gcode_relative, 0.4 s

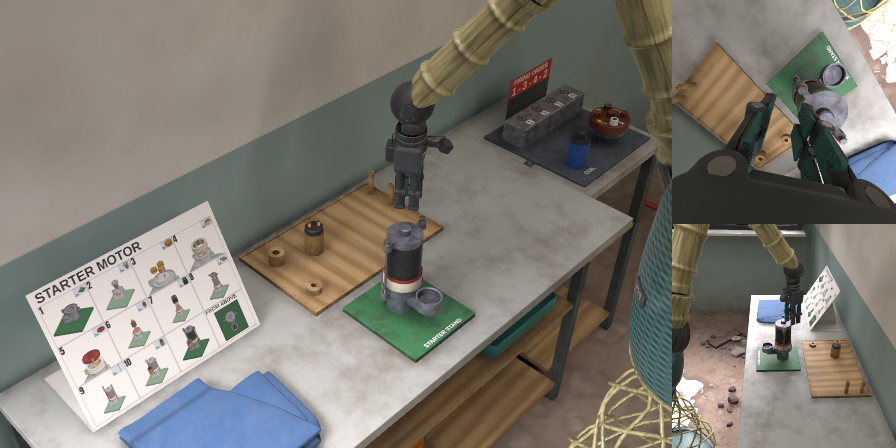R 617 -294 272, -2 -4 -100, 18 98 -5, 32. Camera 689 1177 1358, 4 -78 -62, -100 -5 0

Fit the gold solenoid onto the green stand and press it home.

G91 G1 X19.0 Y-11.6 Z-9.8 A-2.5 B2.2 C15.9 S36.1
